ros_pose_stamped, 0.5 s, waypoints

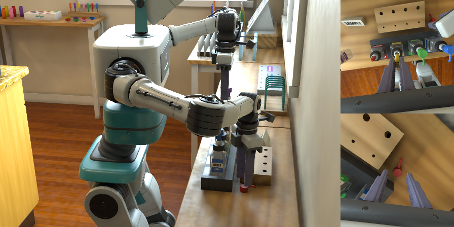R 414 -154 49, 0 0 -100, 40 -92 0, 46. L 342 34 250, 0 0 -100, -8 -100 0, 11. Base. Camera 350 -1473 815, -12 92 -38, 99 12 -2
right_pose: {position: {x: 0.4138, y: -0.1541, z: 0.0487}, orientation: {x: 0.979, y: 0.205, z: -0.002, w: 0.000}}
right_gripper: {position: 0.0459}
left_pose: {position: {x: 0.3423, y: 0.0340, z: 0.2496}, orientation: {x: -0.999, y: 0.039, z: 0.000, w: 0.000}}
left_gripper: {position: 0.0109}
base: {forward: 0.0000, left: 0.0000, turn_left: 0.000}

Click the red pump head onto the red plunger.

right_pose: {position: {x: 0.4138, y: -0.1541, z: 0.0407}, orientation: {x: 0.979, y: 0.204, z: 0.001, w: 0.001}}
left_pose: {position: {x: 0.3403, y: 0.0337, z: 0.2496}, orientation: {x: -0.999, y: 0.040, z: 0.003, w: 0.000}}
left_gripper: {position: 0.0070}
base: {forward: -0.0006, left: 0.0000, turn_left: 0.000}
